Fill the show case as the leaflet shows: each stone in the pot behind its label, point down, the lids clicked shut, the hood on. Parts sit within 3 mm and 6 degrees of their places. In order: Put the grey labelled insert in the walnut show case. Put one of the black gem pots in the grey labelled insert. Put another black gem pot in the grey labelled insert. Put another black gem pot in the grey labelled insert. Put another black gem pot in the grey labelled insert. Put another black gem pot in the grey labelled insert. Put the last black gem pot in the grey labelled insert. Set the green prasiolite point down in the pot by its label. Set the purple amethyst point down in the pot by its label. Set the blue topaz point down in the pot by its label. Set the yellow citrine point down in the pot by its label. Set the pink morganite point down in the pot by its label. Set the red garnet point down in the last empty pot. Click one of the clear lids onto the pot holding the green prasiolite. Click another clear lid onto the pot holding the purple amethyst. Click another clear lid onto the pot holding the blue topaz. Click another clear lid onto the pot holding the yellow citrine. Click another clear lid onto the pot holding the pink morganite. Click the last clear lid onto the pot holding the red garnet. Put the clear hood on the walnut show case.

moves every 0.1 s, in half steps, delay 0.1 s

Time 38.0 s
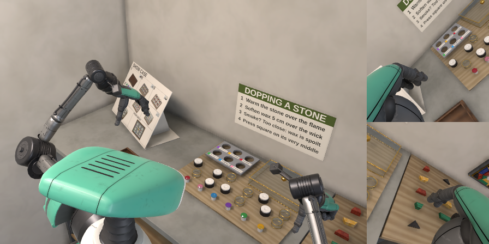C532 R591682411500600500580500560096t515488623i523606624m506606625r490540566l479539560e572675323 L455652498500600501420501440096t515512623i521394624m504394625r487393622l472396602e382665460

R499500502 B505553527
B505550525
B504543522
B503533518
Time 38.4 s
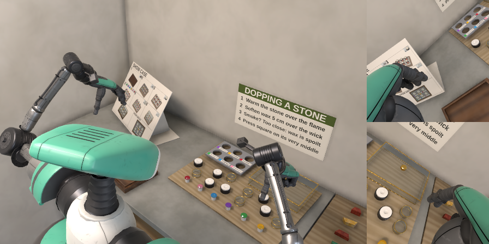C532 R574681442500600500575500566096t515488623i523606624m506606625r490540566l479539560e563675351 L431653517500600501425501434096t515512623i521394624m504394625r487393622l472396602e363665473

B502521511
hold
hold
B501501501
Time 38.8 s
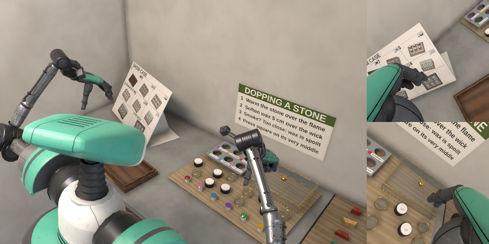C532 R565681454500600500573500568096t515488623i523606624m506606625r490540566l479539560e558675363 L420653525501600500427501432096t515512623i521394624m504394625r487393622l472396602e353665477

B501503501
B500504502
B500504502
B501505502
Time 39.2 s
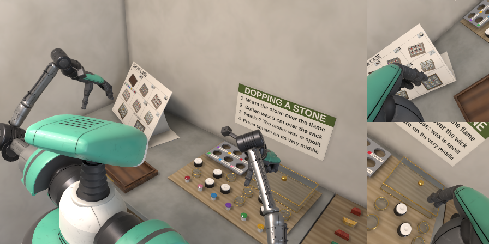C532 R565682455500600500573500569096t515488623i523606624m506606625r490540566l479539560e557675364 L420653525500600501427501431096t515512623i521394624m504394625r487393622l472396602e353665478

B501505503
B501506504
B501507504
B501509504
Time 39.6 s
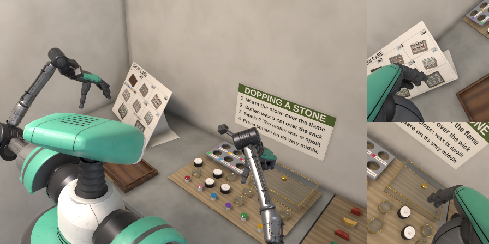C532 R563682458500600500572500569096t515488623i523606624m506606625r490540566l479539560e556675367 L417653527500600501428501431096t515512623i521394624m504394625r487393622l472396602e350665479

B501509504
B501509505
B501509505
B501510505
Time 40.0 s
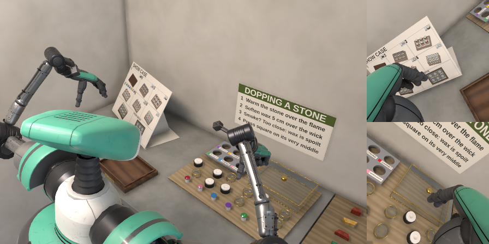C532 R560682463500600500571500570096t515488623i523606624m506606625r490540566l479539560e554675372 L413653530500600501429501430096t515512623i521394624m504394625r487393622l472396602e347665481

B501511505
B501511506
B501511506
B501511505
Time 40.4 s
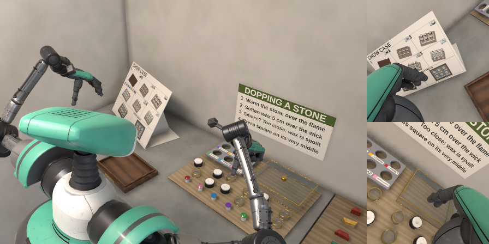C532 R556682468500600500570500571096t515488623i523606624m506606625r490540566l479539560e552675377 L408653533500600501430501429096t515512623i521394624m504394625r487393622l472396602e343665483

B501511505
B501510506
B502510506
B502510505
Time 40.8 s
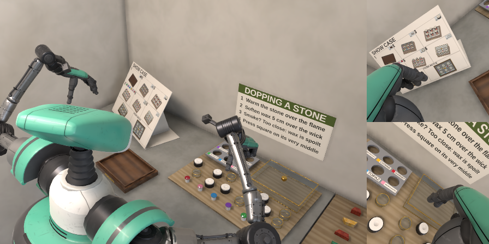C532 R552682474500600500569500572096t515488623i523606624m506606625r490540566l479539560e549675383 L403653536500600501431501428096t515512623i521394624m504394625r487393622l472396602e338665485

B501510505
B501510505
B501509504
B501508504
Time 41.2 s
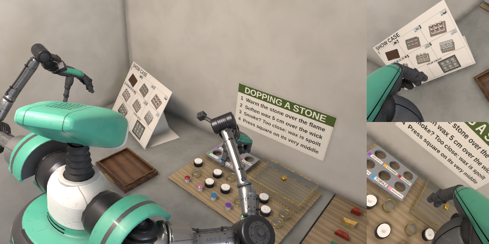C532 R548682479500600500568500574096t515488623i523606624m506606625r490540566l479539560e546675388 L398653539500600501432501427096t515512623i521394624m504394625r487393622l472396602e334665487

B501508504
B501508504
B500506503
B500505503
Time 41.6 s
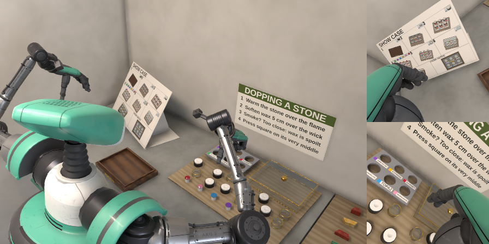C532 R544682483500600500567500574096t515488623i523606624m506606625r490540566l479539560e544675392 L394653541500600501433501426096t515512623i521394624m504394625r487393622l472396602e331665489

B501505502
B501504502
B500503502
hold
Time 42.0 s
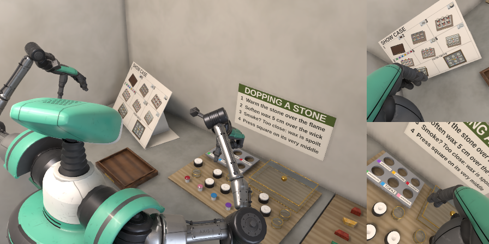C532 R542681485500600500566500575096t515488623i523606624m506606625r490540566l479539560e543675395 L391653542500600501434501425096t515512623i521394624m504394625r487393622l472396602e329665489

hold
hold
hold
hold
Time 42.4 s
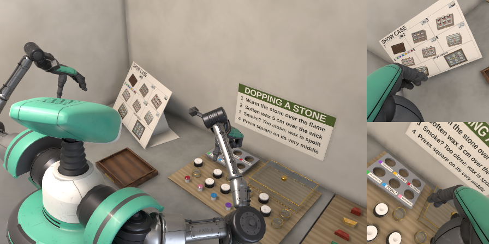C532 R542681486500600500566500575096t515488623i523606624m506606625r490540566l479539560e542675395 L391653542500600501434501425096t515512623i521394624m504394625r487393622l472396602e328665489

hold
hold
hold
hold
hold
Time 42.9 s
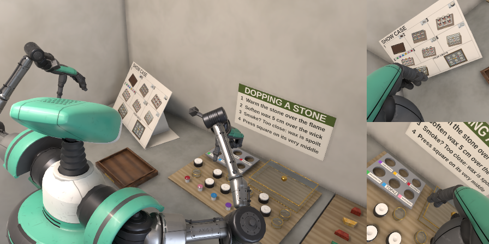C532 R542682486500600500566500575096t515488623i523606624m506606625r490540566l479539560e543675395 L391653542500600501434501425096t515512623i521394624m504394625r487393622l472396602e328665489

hold
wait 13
B499502506
B497507519
B494511532
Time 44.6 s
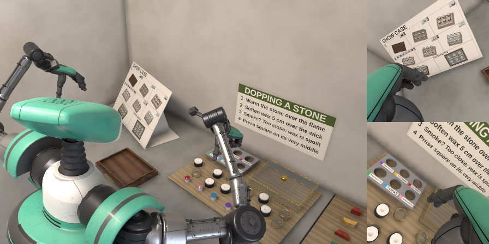C532 R541682487500600500565500576096t515488623i523606624m506606625r490540566l479539560e542675396 L389652542500600501435501424096t515512623i521394624m504394625r487393622l472396602e327665489

B493512535
B495509525
hold
hold
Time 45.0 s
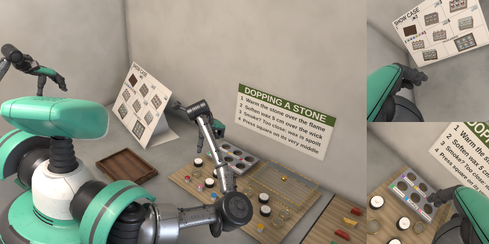C532 R527681498501600500559500581096t515488623i523606624m506606625r490540566l479539560e538675407 L371653540501600501441501419096t515512623i521394624m504394625r487393622l472396602e315665481

hold
hold
hold
hold
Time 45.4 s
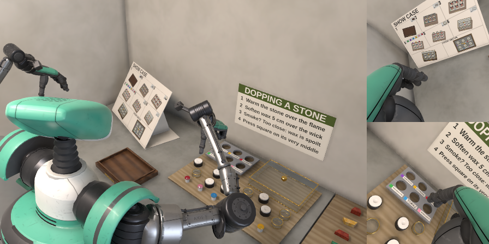C532 R529682498500600500559500581096t515488623i523606624m506606625r490540566l479539560e538675408 L373653540500600501441501419096t515512623i521394624m504394625r487393622l472396602e315665481

hold
hold
E499500
E484500
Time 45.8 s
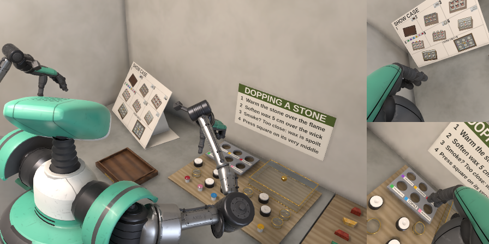C532 R528682498500600500559500581096t515488623i523606624m506606625r490540566l479539560e537675408 L373653540500600501441501419096t515512623i521394624m504394625r487393622l472396602e315665481

E456501
E421502
E393504
E379504
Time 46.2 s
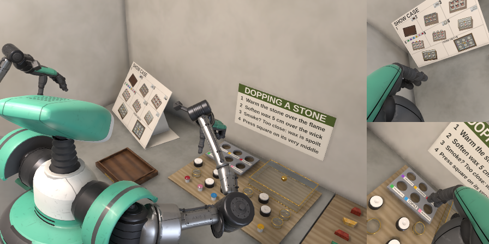C532 R528682498500600500559500581096t515488623i523606624m506606625r490540566l479539560e538675408 L372653540500600501441501419096t515512623i521394624m504394625r487393622l472396602e315665481

E383504
E404503
E438502
hold
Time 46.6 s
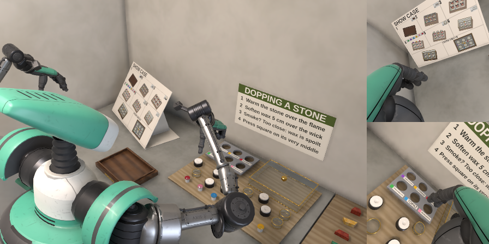C532 R528682498500600500559500581096t515488623i523606624m506606625r490540566l479539560e538675408 L372653540500600501441501419096t515512623i521394624m504394625r487393622l472396602e315665481

hold
hold
hold
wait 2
R509508510t500502501i500495501m500498500
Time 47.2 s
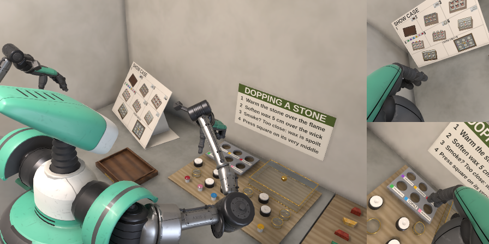C532 R528682498500600500559500581096t515488623i523606624m506606625r490540566l479539560e538675408 L372653540500600501441501419096t515512623i521394624m504394625r487393622l472396602e315665481

R519516523t500507501i500489501m500492500
R528526537500502500500t500511501i500486501m500488500
R536534546t500513501i501488500m500488500
R543540553501504499500t500512500i501489500m500488500
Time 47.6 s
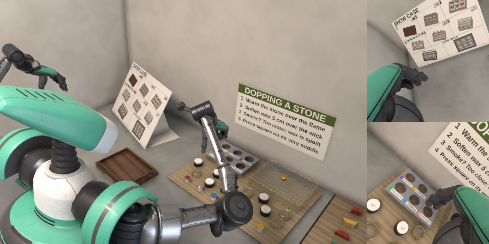C532 R532685502500600500559500581087t515495624i523594626m506599625r490540566l479539560e537676410 L372653540500600501441501419096t515512623i521394624m504394625r487393622l472396602e315665481

R547542557501506499500t500512500i500489500m500488500
R548544562501508499500t500512500i500495500m500488500
R550546563501508499500t500505500i500495500m500495500
R550548563501510499500t500504500i500496500m500495500
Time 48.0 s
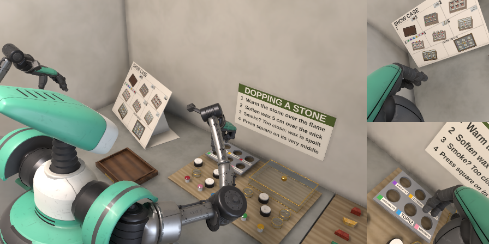C532 R542694515500600500562501578057t515510625i524581626m506583625r490540566l479539560e533677417 L372653540500600501441501419096t515512623i521394624m504394625r487393622l472396602e315665481

R548548562503510497500t500503500
R547548560503508497500t500499500i500499500m500499500
R546548556503508497500t500506499i500497499m500497499r500500499l500500499
R539546548503508497500t500501500i500500499m500499500r500499500
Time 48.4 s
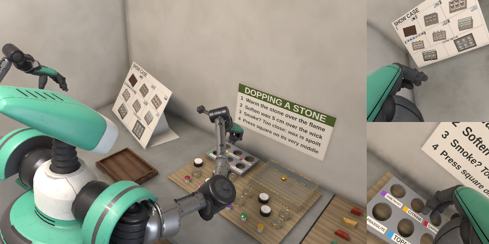C532 R552704528500600500567500574050t515514625i524578626m506579625r490540566l479539560e526676427 L372653540500600501441501419096t515512623i521394624m504394625r487393622l472396602e315665481

R531542540503506497500t500504500i500498500m500498500r500500499
R521536526t500499500i500502500m500500501r500500501
R512528513l500500501
R505516506i500501500m500501500
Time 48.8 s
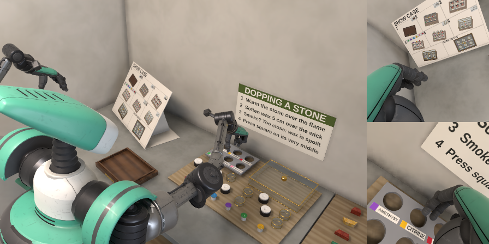C532 R559713536500600500570500572045t515517624i524577625m506577625r490540566l479539559e518673437 L372653540500600501441501419096t515512623i521394624m504394625r487393622l472396602e315665481

hold
Rr500500499
hold
R500502500
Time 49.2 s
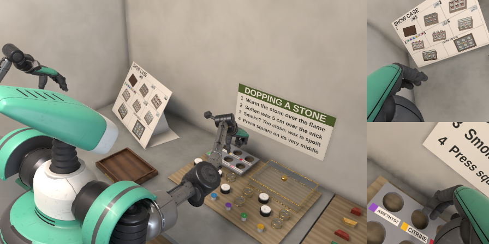C532 R560716537501600501570499572047t515516624i524578625m506578625r490540566l479539560e517674438 L372653540500600501441501419096t515512623i521394624m504394625r487393622l472396602e315665481

R501512499
R503524497
R503536497500502500500
R501540499t500503500i500498500m500497500
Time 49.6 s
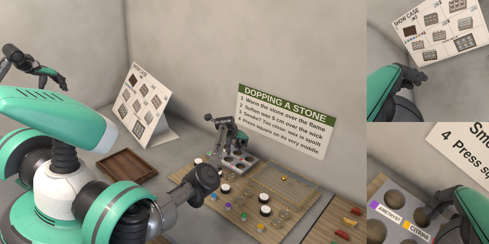C532 R560719537501600501570499572047t515516624i524578625m506578625r490540566l479539560e517675438 L372653540500600501441501419096t515512623i521394624m504394625r487393622l472396602e315665481

R500536500t500505500i500496500m500495500
R500528500i500496500m500495500
R500514500t500504500i500496500m500495500
Rt500503500i500496500m500495500
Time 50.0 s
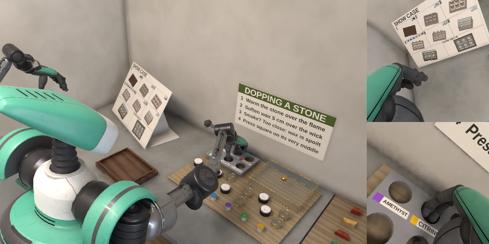C532 R560726537501600501570499571039t515520624i524574625m506573625r490540566l479539560e515677438 L372653540500600501441501419096t515512623i521394624m504394625r487393622l472396602e315665481

Rt500503500i500496500m500495500
Rt500503500i500496500m500495500
Rt500504500i500496500m500495500
Ri500496500m500495500
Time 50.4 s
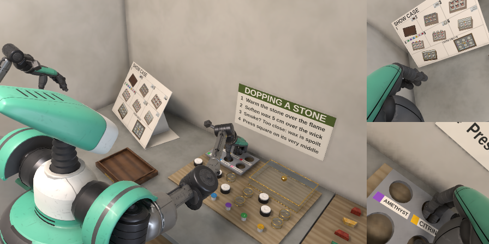C532 R560726537501600501570499571030t516523624i524569625m506567625r490540566l479539560e515678438 L372653540500600501441501419096t515512623i521394624m504394625r487393622l472396602e315665481

Rt499504500i500496500m500495500
Rt499504500i500496500m500494500
Rt500501500i500496500m500499499
Rt500499500i500496500m500500499
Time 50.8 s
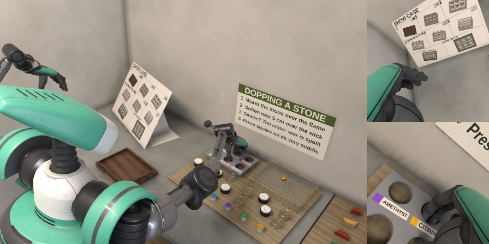C532 R560726537501600501570499571022t515526625i524564625m506563626r490540566l479539560e515678438 L372653540500600501441501419096t515512623i521394624m504394625r487393622l472396602e315665481

Rt500501500i500501500m500498499
Rt500509498i499498499m500494498l500500499
Rt501517496i499495498m500492497r500500497l501500497
Rt502521494i499492497m500490496
R500496500r500500497l501501497
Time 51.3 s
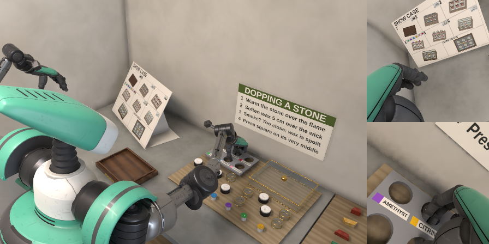C532 R560726537501600501570499571020t515528624i523563625m506562625r490540564l479539558e515678438 L372653540500600501441501419096t515512623i521394624m504394625r487393622l472396602e315665481

R500480500i499492498r500500497l501500497
R499460499r500500497
R494442497m499489496r500500497l500500498e517480489
R485432495e520480487
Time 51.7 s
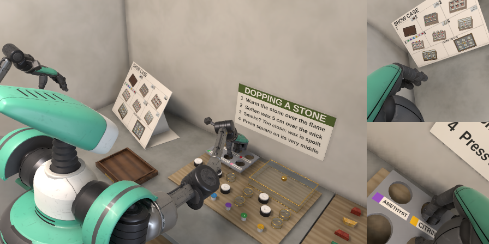C532 R560721537501600501570498571019t515528624i524562625m507562625r491540561l480539555e516677438 L373653540500600501441501419096t515512623i521394624m504394625r487393622l472396602e315665481

R458436487r500501497l500500498e527496476
R432448479e528510469
R413464473499502501500l500501498e523516471
R402474470r499501499e517518477
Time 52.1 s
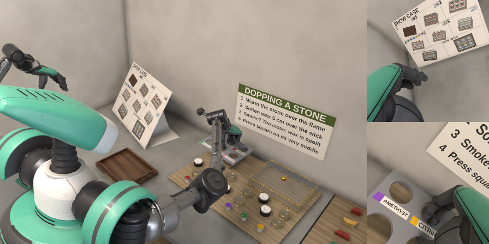C532 R550709534502600502571498571019t516528624i524562625m507562626r491541558l479539553e522676432 L373653540500600501441501419096t515512623i521394624m504394625r487393622l472396602e315665481

R397486470
R398492469499502501500
R398494469t501519495r500501499l500501499
R395494468
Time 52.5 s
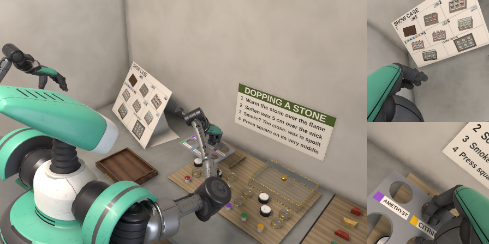C532 R528706527502600502572497570019t516528624i524562625m507562626r490541557l479541552e524680428 L372653540500600501441501419096t515512623i521394624m504394625r487393622l472396602e315665481

R395496468
R395496468497502503500e485508513
R397496470e479504522
R395494471497502500500e475506523
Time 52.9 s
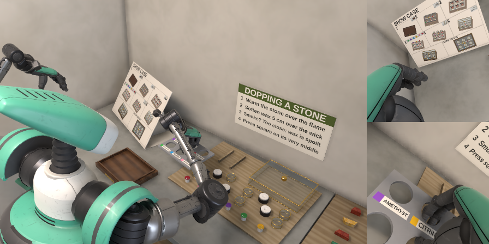C532 R506705520501600501572498569019t516528625i524562625m507562626r490542556l478541551e523684429 L372653540500600501441501419096t515512623i521394624m504394625r487393622l472396602e315665481

R394494470e472504526
R395494468e477486529
R397494470499502501500e483464532
R397494470e481448536
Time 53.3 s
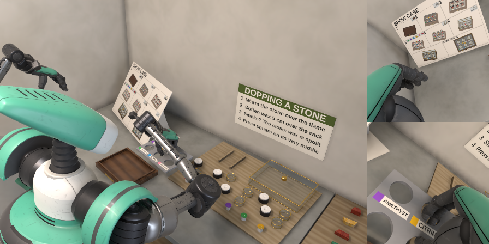C532 R484704514502600501573498568019t516528625i524562625m507562626r490542556l478541551e518683434 L372653540500600501441501419096t515512623i521394624m504394625r487393622l472396602e315665481

R395494468e476442539
R398494469497502503500e468440540
R405494473e461444538
R416494476e462448532
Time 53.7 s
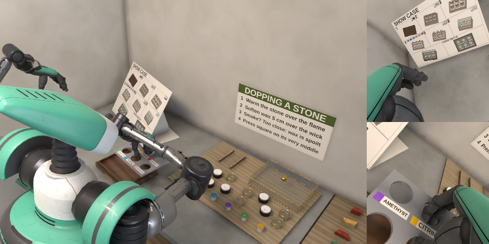C532 R462703508501600500574499567019t516528625i524562625m507562626r490542556l478541551e513672441 L372653540500600501441501419096t515512623i521394624m504394625r487393622l472396602e315665481

R437496482t500519494i499493498r500501500e468456524
R458496487e478464515
R480496493e490478507
hold
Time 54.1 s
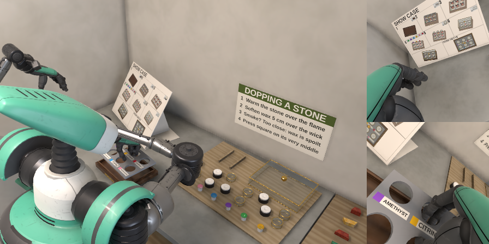C532 R450702504501600500574499567019t515528625i524562625m507562626r490543556l478541551e506662447 L372653540500600501441501419096t515512623i521394624m504394625r487393622l472396602e315665481

R500500500500500500500
hold
R499500501
R497508511e494490503
R495518524501498499500e488476505
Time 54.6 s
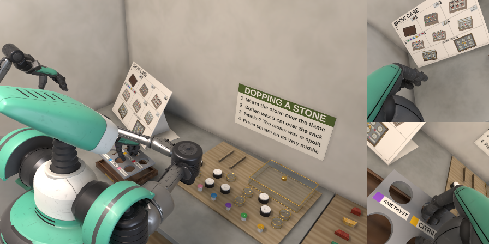C532 R450703504501600500574499567019t515528625i524562625m507562626r490543556l478541551e505661447 L372653540500600501441501419096t515512623i521394624m504394625r487393622l472396602e315665481

R491526538506498497500e481476509
R488532546509498498500e474492513
R486538550509498498500e470508514
R487540548509498498500e471518513
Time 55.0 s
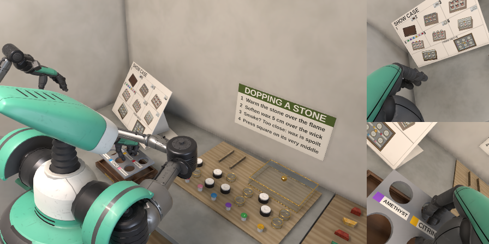C532 R448708512502600503573496568019t515528625i524562625m507562626r490543556l478541551e501658449 L372653540500600501441501419096t515512623i521394624m504394625r487393622l472396602e315665481

R488540541507498499500e473532512
R491540532507498499500e481546506
R496536520e489546502
R498532507e494536500
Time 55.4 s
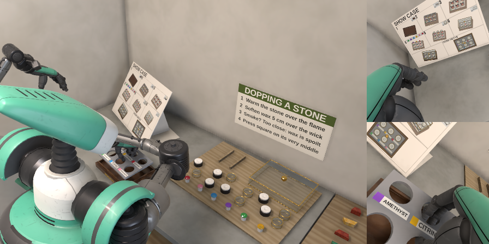C532 R446717521504600508572492569019t515528625i524562625m507562626r490543556l478541551e496664452 L372653540500600501441501419096t515512623i521394624m504394625r487393622l472396602e315665481

R500524500e499526499
R500518497e500522497
R499510493e502522496
R499502490e503518494
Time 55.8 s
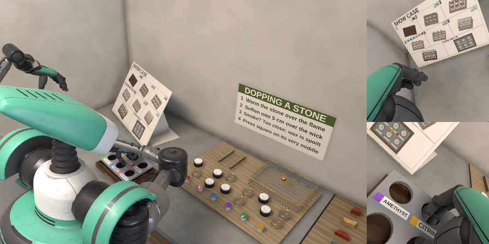C532 R445723522504600509572491569019t515528625i524562625m507562626r490543556l478541551e495671451 L372653540500600501441501419096t515512623i521394624m504394625r487393622l472396602e315665481

R499500487
R501500489
R500502494496500501500
R500504500493500501500
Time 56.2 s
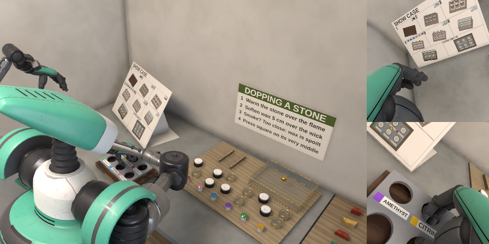C532 R445724520504600509572491569019t515528625i524562625m507562626r490543556l478541551e496673450 L372653540500600501441501419096t515512623i521394624m504394625r487393622l472396602e315665481

R499506501493500501500
R499506501493500501500
R500506503491500502500
R501506501491500502500
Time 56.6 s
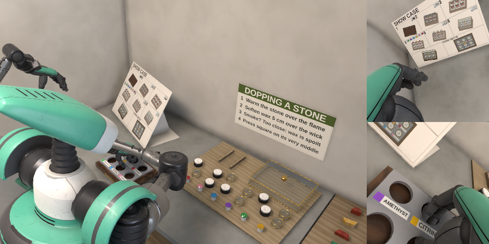C532 R445725520503600504572495569019t515528624i524563625m507562626r490543556l478541551e495674451 L372653540500600501441501419096t515512623i521394624m504394625r487393622l472396602e315665481

R501504501
R500502503t500518495m499488495
hold
hold
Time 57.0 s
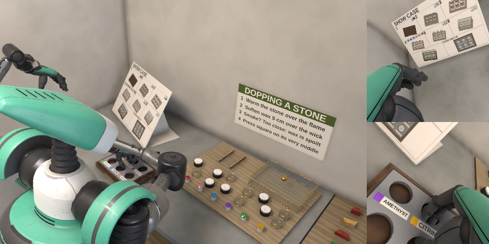C532 R445726520502600500572499569019t515528624i524563625m506562626r490543556l478541551e494674451 L372653540500600501441501419096t515512623i521394624m504394625r487393622l472396602e315665481

Rt501514496i499495498m500491496
Rt500505499i500498500m500497499
R500498500t500499500i500501500m500501500
Rt500499500i500501500m500501500
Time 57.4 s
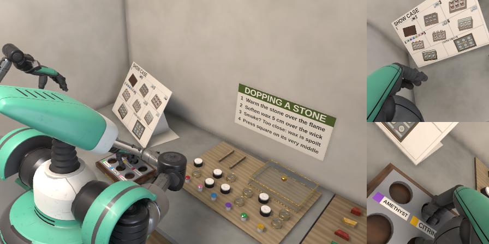C532 R445726520502600500572499569021t515527625i524563625m507563626r490543556l478541551e494674451 L372653540500600501441501419096t515512623i521394624m504394625r487393622l472396602e315665481

Rt500498500i500502500m500502500
Rt500498500i500503500m500502500
Rt500495500i500505500m500507500r500499501l500499501
Rt500491500i500510500m500512499r500498504l501497503
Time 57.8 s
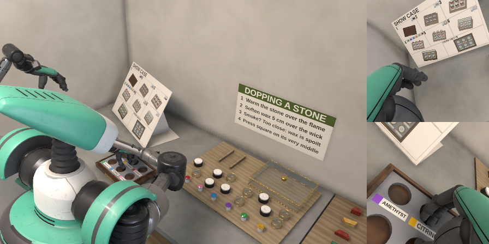C532 R445726521502600500572499569026t515525625i524566625m506565626r490543556l478541551e494674451 L372653540500600501441501419096t515512623i521394624m504394625r487393622l472396602e315665481

Rt500491500i500511500m500512499l501498505
Rt500494500r500499507
Rt500498500m500503500l500500502
Rr500500504l500500502
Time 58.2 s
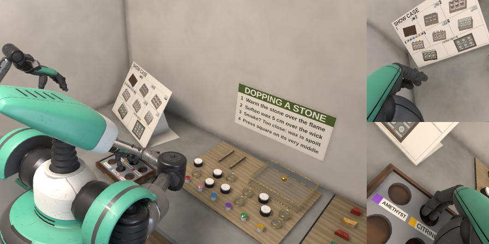C532 R445726521502600500572499569047t515516625i524577625m507578625r490541562l479539556e494674451 L372653540500600501441501419096t515512623i521394624m504394625r487393622l472396602e315665481

R500496500t500499500i500501500m500501500
R500482500r500500502l500500502
R501464499
R508450500500498500500l500500502
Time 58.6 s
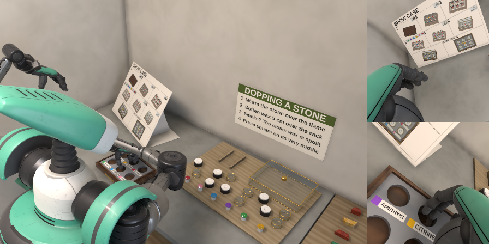C532 R445724521502600500572499569049t515515625i524578625m507579625r490541566l478539558e494673451 L372653540500600501441501419096t515512623i521394624m504394625r487393622l472396602e315665481

R518446502500494500500
R544454503499488499500
R568464506500480500500e563476475
R589476508499472501500e581480461
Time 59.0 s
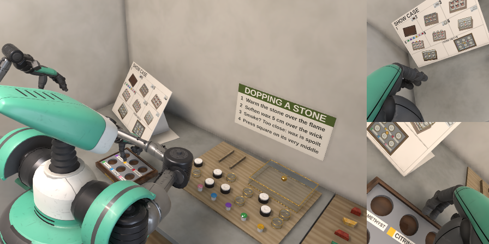C532 R452713521502600500568499574049t515515625i524578625m507579625r490541566l478539559e499669450 L372653540500600501441501419096t515512623i521394624m504394625r487393622l472396602e315665481

R601484510499468501500
R604490510499466501500
R604494510501466501500
R604498510501466501500
